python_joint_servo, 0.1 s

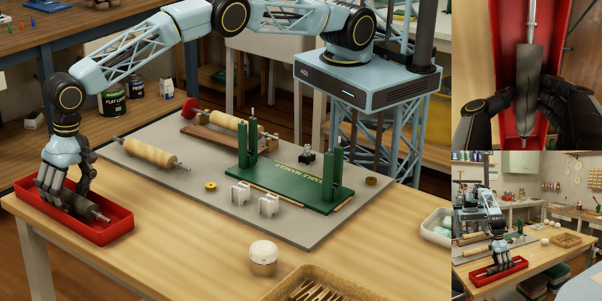R joints -6 68 -7 42 9 64 -16, 1015 62 45, 10 3 -99, 96 27 10, 38, tips 0 -31 175, 30 30 178, 0 30 178, -30 30 178. Torso joints 491. Base. Camera 1444 1498 936, -47 -75 -47, -84 54 -2
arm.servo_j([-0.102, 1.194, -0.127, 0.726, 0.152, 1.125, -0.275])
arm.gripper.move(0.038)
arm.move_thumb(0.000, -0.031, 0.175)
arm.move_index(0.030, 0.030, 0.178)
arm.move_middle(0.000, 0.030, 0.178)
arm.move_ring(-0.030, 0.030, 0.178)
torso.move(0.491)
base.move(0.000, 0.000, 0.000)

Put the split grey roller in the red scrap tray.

arm.servo_j([-0.103, 1.192, -0.127, 0.731, 0.152, 1.122, -0.275])
arm.gripper.move(0.023)
arm.move_thumb(0.000, -0.028, 0.175)
arm.move_index(0.030, 0.029, 0.177)
arm.move_middle(0.000, 0.028, 0.177)
arm.move_ring(-0.030, 0.028, 0.178)
